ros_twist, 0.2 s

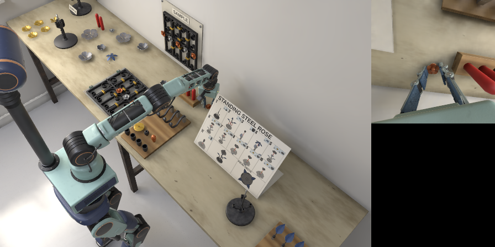R 744 -18 25, 12 6 -99, -45 89 0, 34. Base. Camera -169 -832 1468, 41 45 -80, 73 -68 0

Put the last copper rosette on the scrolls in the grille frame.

twist: {linear: {x: -0.015, y: -0.001, z: 0.086}, angular: {x: 0.00, y: 0.00, z: 0.04}}
gripper: {position: 0.025}
cmd_vel: {linear: {x: 0.000, y: 0.000}, angular: {z: 0.00}}
